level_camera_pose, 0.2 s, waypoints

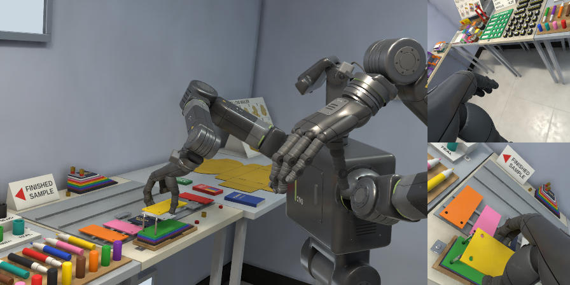R -99 457 1384, 0 100 0, -87 0 50, 53, tips 14 11 124, 24 79 125, 6 80 125, -10 42 56, -22 41 51. L 169 202 793, 0 100 0, 95 0 31, 96, tips 15 12 123, 21 -106 124, 4 -106 125, -13 -107 122, -28 -104 102. Base. Camera 556, 2 19 98, 100 -10 0
R475614596500600500413500550053t500500500i500500500m500500500r500500500l500500500 L542550448500600500595500531096t500500500i500500500m500500500r500500500l500500500 B500500500

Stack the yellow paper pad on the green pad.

R474615594500600500414500551038t501514499i499493499m500494499
